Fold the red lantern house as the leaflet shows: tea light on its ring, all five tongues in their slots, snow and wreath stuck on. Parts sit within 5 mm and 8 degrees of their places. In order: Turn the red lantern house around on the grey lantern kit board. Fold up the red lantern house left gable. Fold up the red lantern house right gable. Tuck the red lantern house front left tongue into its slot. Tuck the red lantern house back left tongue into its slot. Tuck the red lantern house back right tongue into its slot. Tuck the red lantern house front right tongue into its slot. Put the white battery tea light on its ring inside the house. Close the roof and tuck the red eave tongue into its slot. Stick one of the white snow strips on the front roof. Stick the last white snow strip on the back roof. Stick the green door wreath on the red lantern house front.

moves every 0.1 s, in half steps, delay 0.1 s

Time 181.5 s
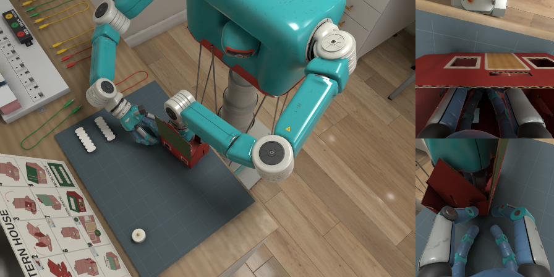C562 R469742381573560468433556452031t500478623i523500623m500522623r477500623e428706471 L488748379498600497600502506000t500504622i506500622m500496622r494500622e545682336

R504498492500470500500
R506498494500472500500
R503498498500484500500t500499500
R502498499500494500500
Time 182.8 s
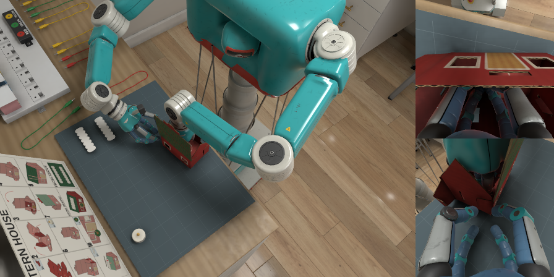C562 R467740384573565477435554447031t500477623i523500624m500522623r477500623e428703466 L488747379498600498600502506000t500504622i506500622m500496622r494500622e545682336

R488476544487510528500
R505488533471480529500
R513498527462464530500e489496531
R515500526461460528500
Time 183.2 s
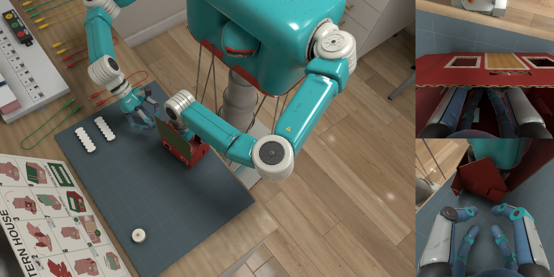C562 R465736392557574465425531442031t500477623i523500624m500522623r477500623e420700481 L488747379498600498600502506000t500504622i506500622m500496622r494500622e545682336

R517498525462460530500
R517498525462460530500
R518500527462460530500
R518500527462460530500
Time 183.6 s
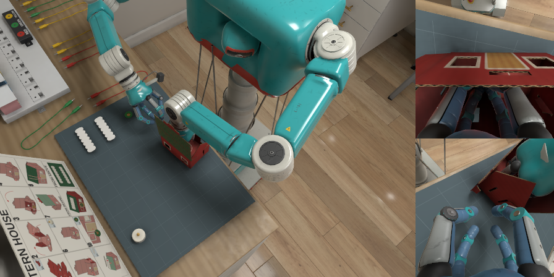C562 R469736398552575459443495418031t500477623i523500624m500522623r477500623e419699487 L488747379498600498600502506000t500504622i506500622m500496622r494500622e545682336

R517500525462460530500
R519500526463462527500
R534504530466470525500
R550510532471482522500
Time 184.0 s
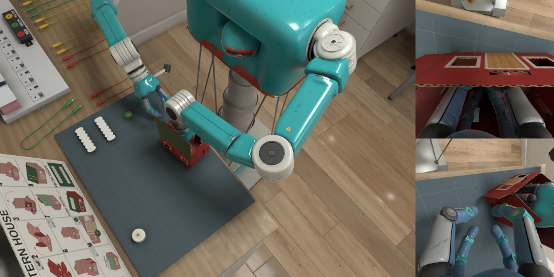C562 R475737404548573451475458413031t500477623i523500624m500522623r477500623e419701496 L488747379498600498600502506000t500504622i506500622m500496622r494500622e545682336

R564518520481498510500
R568524505490510499500
R551520490494512494500
R525516483493510493500
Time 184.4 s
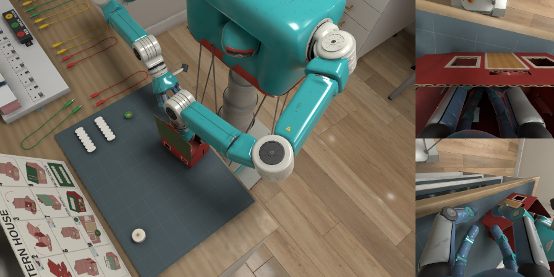C562 R487741406544569443474449418031t500477623i523500624m500522623r477500623e425711497 L488747379498600498600502506000t500504622i506500622m500496622r494500622e545682336

R502510482489510491500
R488506482486510490500
R481502482488506493500
R479500483
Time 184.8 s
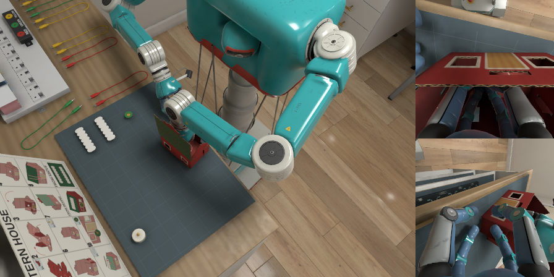C562 R487742402544561435466444424031t500477623i523500624m500522623r477500623e428715500 L488747379498600498600502506000t500504622i506500622m500496622r494500622e545682337

R482498483m500501501
R486498486m500502501
R492498488500502500500
R498498489500506500500
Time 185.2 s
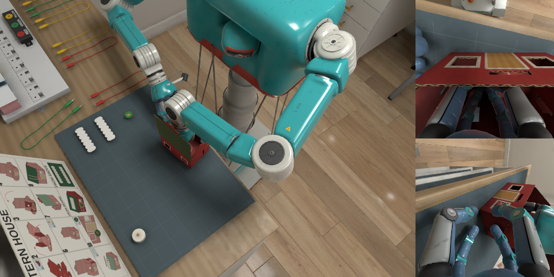C562 R484742399545560434466443425031t500477623i523500624m500521623r477500623e427714499 L488747379498600498600502506000t500504622i506500622m500495622r494500622e545682337

R504500492502510499500 L502522503
R507500493502516499500
R508500494500524500500m500502501
R508500494500530500500
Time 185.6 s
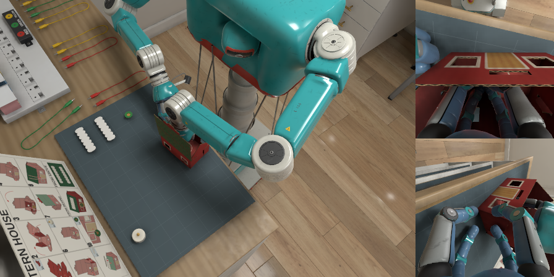C562 R484742398538561430458444428031t500477623i523500624m500522623r477500623e430717499 L488747379498600498600502506000t500504622i506500622m500495622r494500622e545682337

R507498496500530500500
R504498495500528500500m500502500
R502498496500518500500
hold
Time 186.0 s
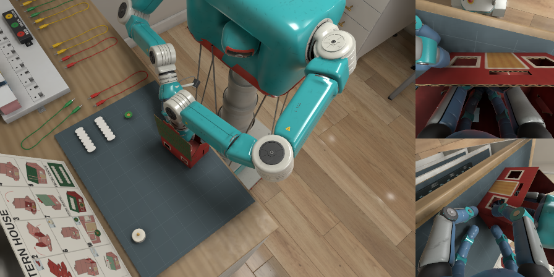C562 R486742397523561424444444439032t500477623i523500623m500523623r477500623e440727500 L488747379498600498600502506000t500504622i506500622m500495622r494500622e545682337

Rm500501500
hold
Rm500499500
Ri500500499
R496498498501498502500t500504500i496500500m500495500r504500500 L504518502t500473477i463500464m500537463r538500463
R489490505509492503500t500504498i494500498m500494498r505500498 L514494496502502499500t500481485i472500476m500528475r529500475
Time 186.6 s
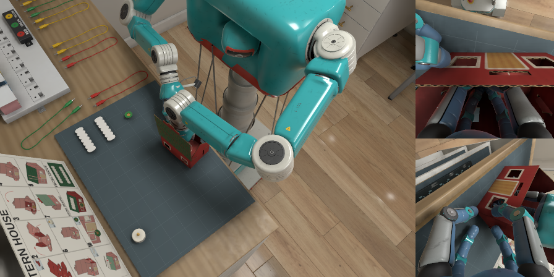C562 R486742397522561424444444439033t500477623i523500623m500524623r477500623e441728500 L488747379498600498600502506000t500504622i506500622m500495622r494500622e545682337

R481478515522484507500t500512495i482500493m500483493r516500493 L526464488502504499500t500499496i493500493m500506493r507500493
R476468521539484512500t500518490i473500484m500474485r525500485 L527420487t500513500i511500500m500488500r489500500
R473464525551486519500i477500487m500478487r522500488 L530390495t500513501i512500501m500486501r488500501
R466460520552478523500t500492504i510500505m500509505r490500505 L546390489t500511502m500488502
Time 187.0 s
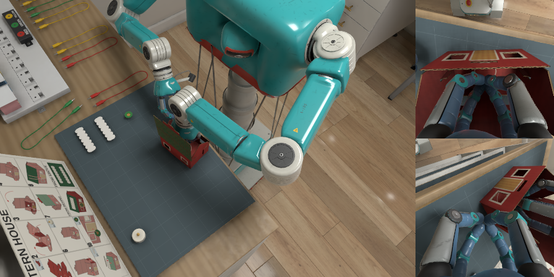C562 R481738400524576440454455424002t500492617i506500616m500507617r494500616e432720493 L493736377498600498600502504006t500510621i510500621m500491621r490500621e549677333

R462458511545468525500t500489506i514500507m500512507r487500508 L564408474
R467454500533464531500 L573438447e586452462
R472452494518462541500i507500503 L567464420502500499500
R477452487509462547500 L541490399i501500500r499500500
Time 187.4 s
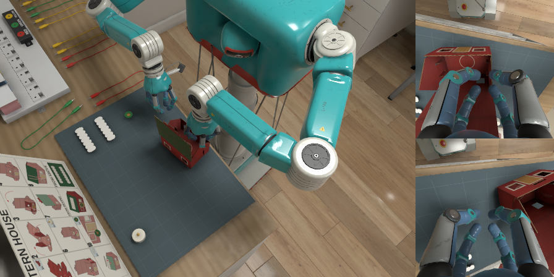C562 R473730402514594468481471406022t500482623i517500622m500517623r483500623e423702476 L506720369498600498600502504024t500518623i518500623m500481623r482500623e561665326

R479450483506464549500 L511508387
R480448480502466547500 L481516385499502498500
R480446480500470536500 L458516393498504501500
R478440478500484500500 L435516409494508506500
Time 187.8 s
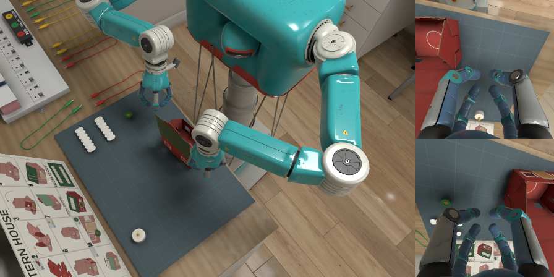C562 R468720399489595472517473405024t500481623i519500623m500519623r481500623e422687463 L506721345499600499600501504024t500519623i519500623m500481623r482500623e576664323

R475432476498500461500 L416514421489510509500
R473428474496508440500 L405514426488510511500
R475430476496508440500 L404514427489512512500
R481442479498506451500 L406514428489512512500e427510524
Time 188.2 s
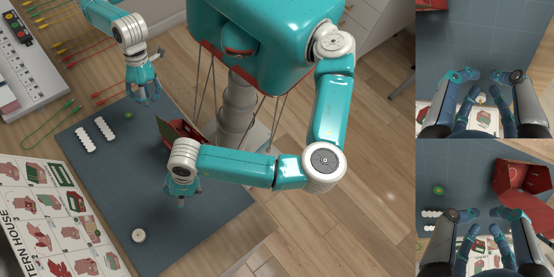C562 R463706393516594470509469405024t500481623i519500623m500519623r481500623e419682465 L488725327492600494600507496024t500519623i519500623m500481623r481500623e567667325

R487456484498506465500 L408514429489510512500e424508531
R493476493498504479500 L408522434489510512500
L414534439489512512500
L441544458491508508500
